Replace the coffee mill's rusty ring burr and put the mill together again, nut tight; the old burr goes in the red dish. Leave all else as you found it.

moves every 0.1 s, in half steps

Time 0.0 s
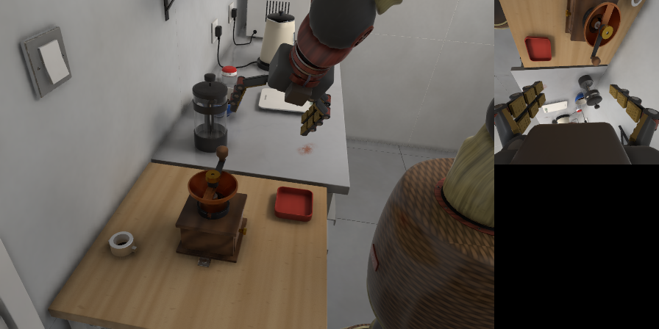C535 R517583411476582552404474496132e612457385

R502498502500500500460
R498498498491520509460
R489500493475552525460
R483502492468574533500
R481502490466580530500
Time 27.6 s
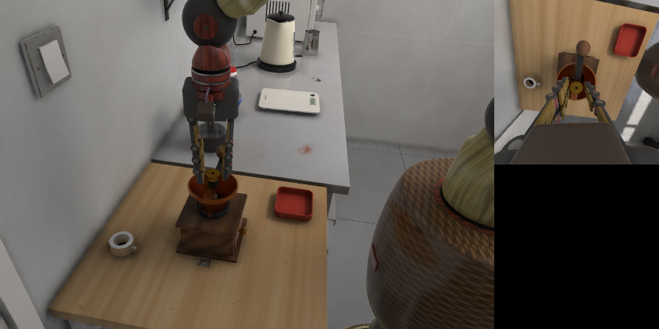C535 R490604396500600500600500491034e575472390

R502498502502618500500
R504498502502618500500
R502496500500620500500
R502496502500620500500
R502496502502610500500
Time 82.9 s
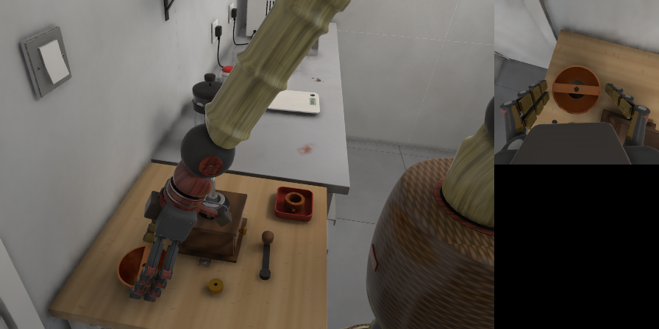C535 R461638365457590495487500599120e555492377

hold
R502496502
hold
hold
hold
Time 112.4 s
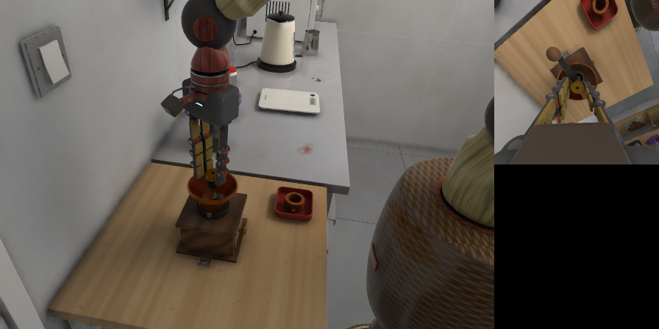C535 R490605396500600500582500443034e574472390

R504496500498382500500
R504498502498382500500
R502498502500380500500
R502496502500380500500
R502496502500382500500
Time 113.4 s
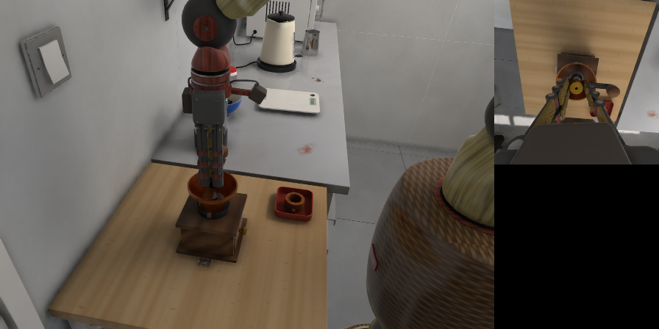C535 R490604396500600500492500600034e574472390

R502498502500382500500
R504498502500382500500
R504496502498382500500
R502496502498382500500
R502496502500382500500
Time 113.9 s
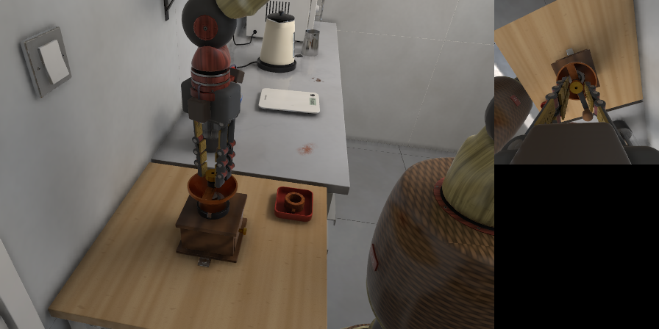C535 R490604396500600500412500547034e574472390

R502498502500380500500
R502496502498380500500
R504496502498382500500
R504496502500382502500
R504496500500382502500
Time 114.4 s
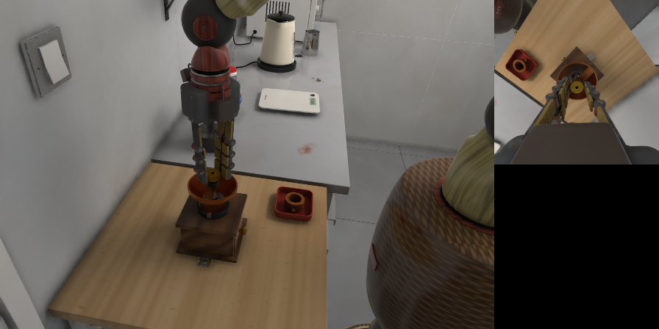C535 R490604396500600500427500432034e575472390

R502496500500390500500
R502498502500430500500
hold
hold
hold
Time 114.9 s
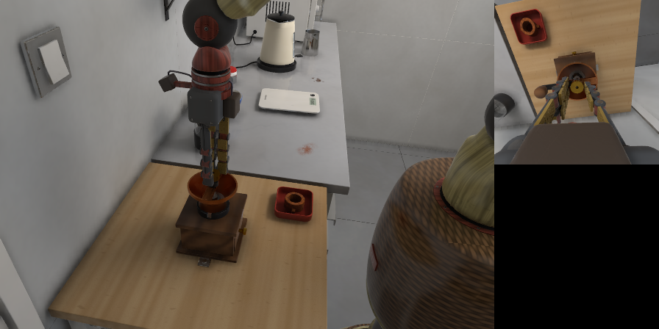C535 R490604396500600500471500404034e575472390

R504496500498500500482
hold
R502498502500500500500
hold
hold
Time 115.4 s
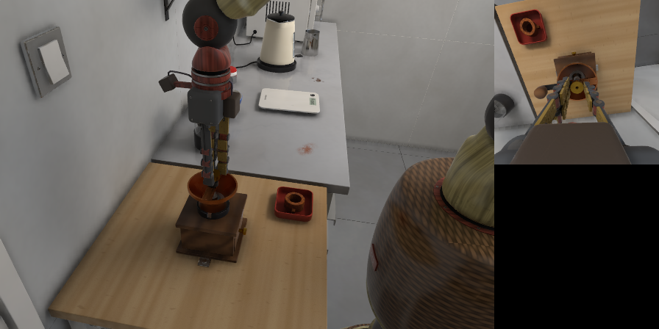C535 R490604396500600500472500404031e575472390

hold
hold
hold
hold
hold
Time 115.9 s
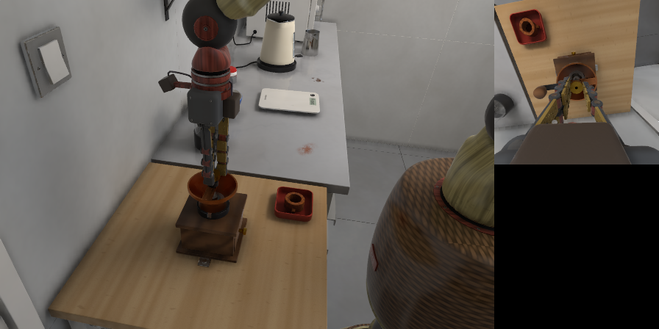C535 R490605396500600500472500404026e575472390

R504496504500528500500
R504496504500574500500
R504496504500608500500
R504496504500618500500
R504496502502620500500
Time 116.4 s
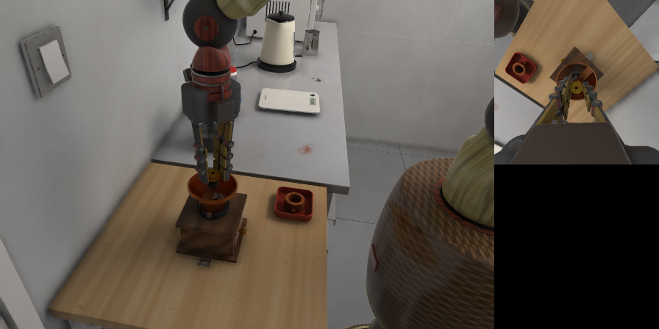C535 R490605396500600500411499454026e575472390

R504496502502620500500
R504496502500620500500
R502496502500620500500
R502496502500620500500
R502496502500618500500
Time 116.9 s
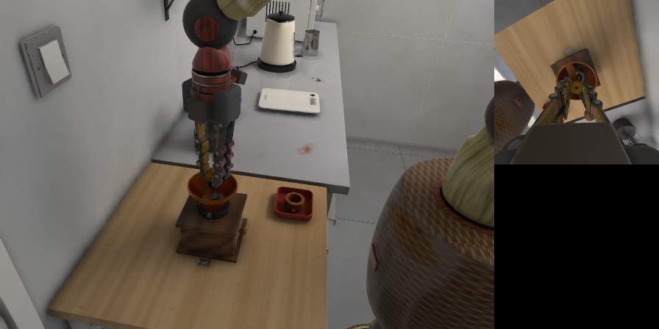C535 R490605396500600500421500561026e575472390

R502496502500618500500
R502496502500618500500
R502496502500620500500
R502496502500620500500
R502496502500618500500
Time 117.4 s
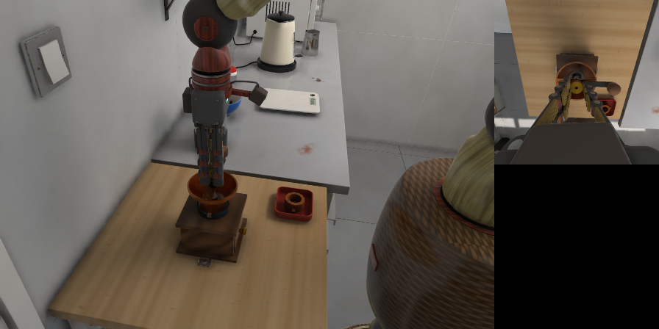C535 R491605396500600500521500598026e575472390

R500496502502618500500
R500496504502618500500
R500496504502620500500
R500496504502620500500
R502496504502618500500
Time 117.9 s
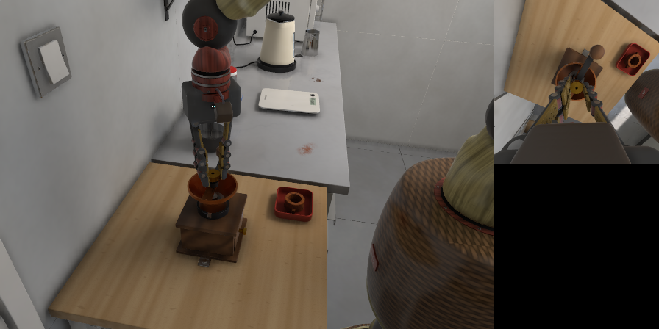C535 R491605396500600499594500534026e574473390

R502496504502618500500
R502496504502618500500
R502496504502618500500
R502496504502620500500
R502496504502620500500
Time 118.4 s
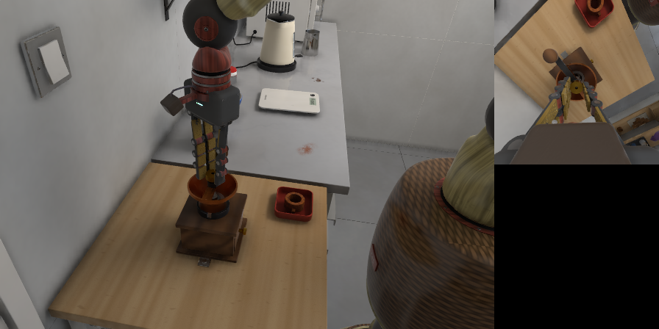C535 R490605396500600499572500430026e575472390

R502496504502618500500
R502496504502592500500
R502496504502544500500
hold
hold
R504496504502500500510
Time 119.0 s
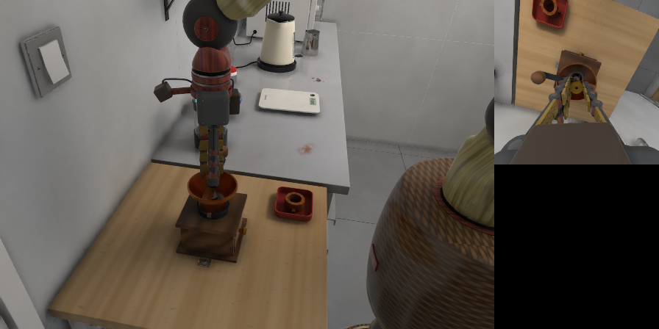C535 R490605396500600499515499401026e575472390

R504496504502500500508e484498500
Re488500501
hold
hold
hold
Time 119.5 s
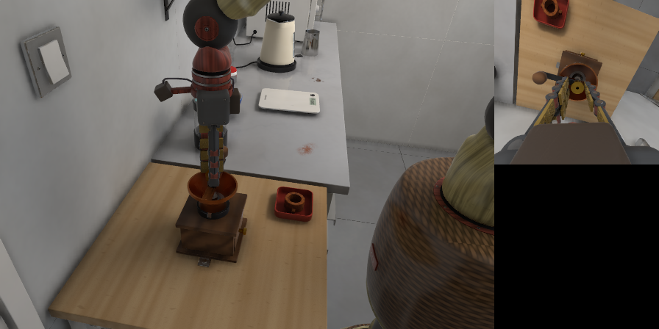C535 R490605396500600500515500401034e574472390

R502496500500490500500
R502498502500450500500
R502498502498406500500
R502496502498386500500
R502496502500382500500
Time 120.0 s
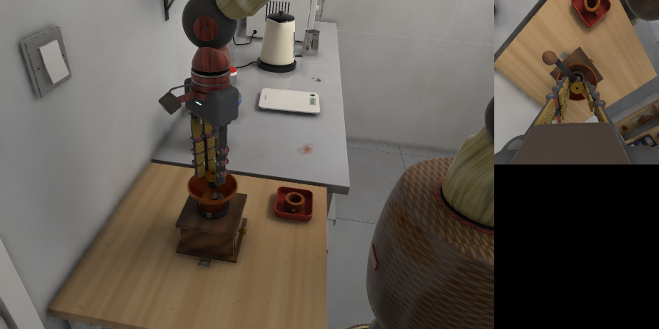C535 R490605396500600500575500434034e574472390

R504496502500380500500
R504498500500380500500
R502498502498382500500
R502496502498382500500
R502496502500382500500
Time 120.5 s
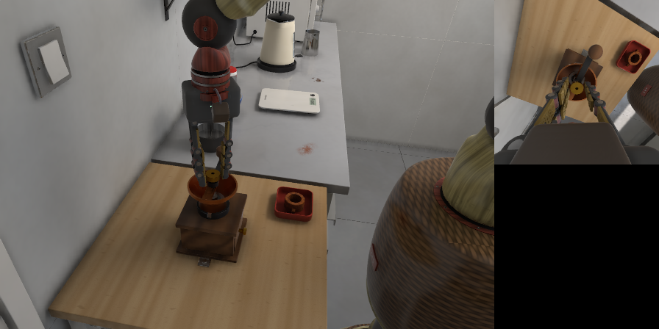C535 R490605396500600500596500529034e574472390

R504498502500382500500
R504498502500382500500
R502496502498382500500
R502496502498380500500
R502496502500380500500
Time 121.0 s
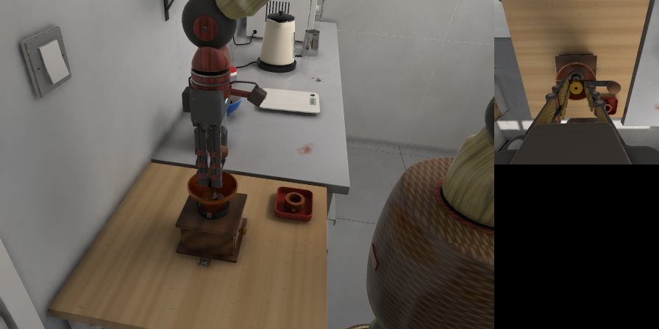C535 R490605396500600500515500599034e574472390

R502498500500382500500
R502496500500382500500
R504496502500382500500
R504496502498382500500
R502498502498380500500
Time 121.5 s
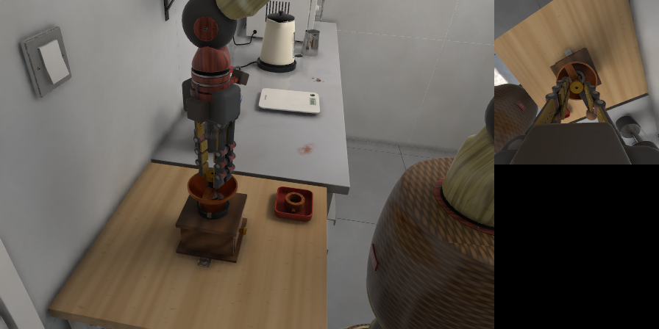C535 R490605396500600500418500557034e574472390

R502498502500380502500
R502498502500382502500
R504496500500382500500
R502496502500382500500
R502496502498382500500
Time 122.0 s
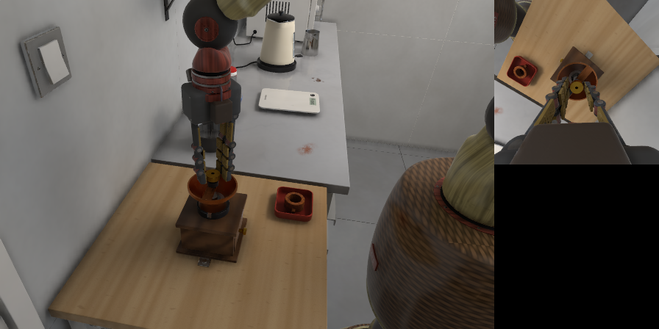C535 R490605396500600500420500441034e574472390

R502496502498382500500
R502496502500388500500
R504496502500430500500
R504498500500476500500
hold
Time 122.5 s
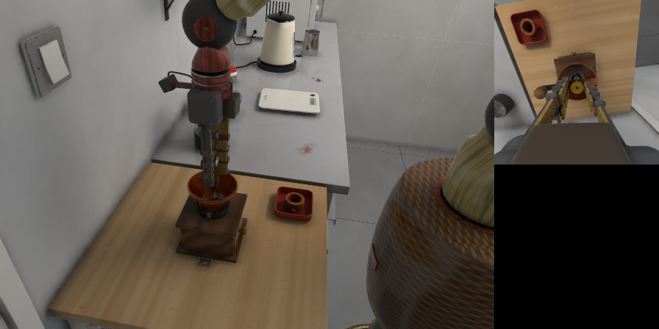C535 R490605396500600500472500404034e574472390

hold
R502496502500500500482
hold
hold
hold
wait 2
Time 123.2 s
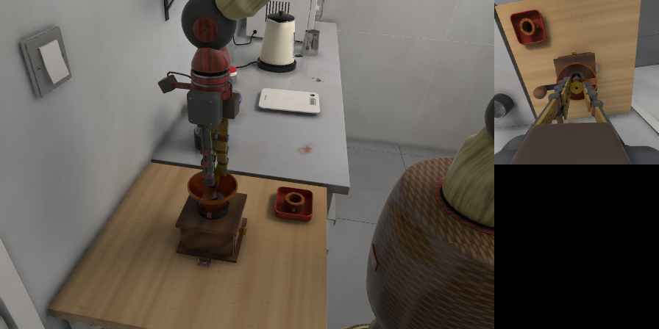C535 R490605396500600500472500404027e574472390

hold
hold
hold
hold
R504496504500510500500
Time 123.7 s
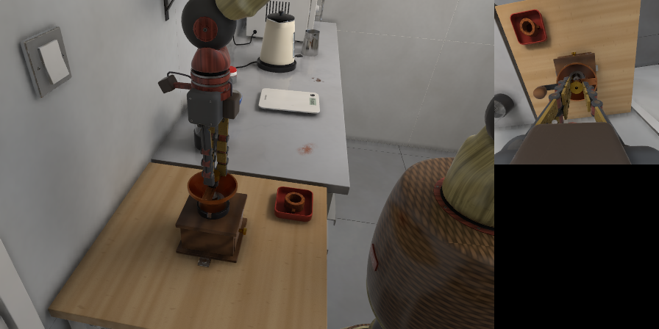C535 R490605396500600500471500404026e574472390

R504496504500550500500
R504496504500594500500
R504496504500616500500
R504496502502620500500
R504496502502620500500
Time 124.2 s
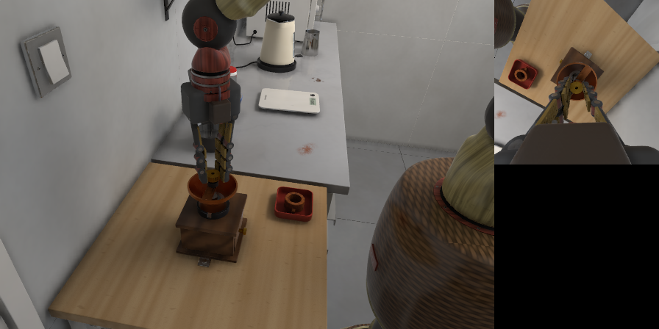C535 R490605396500600500406500465026e574472390

R504496502500620500500
R502496502500620500500
R502496502500620500500
R502496502500618500500
R502496502502618500500
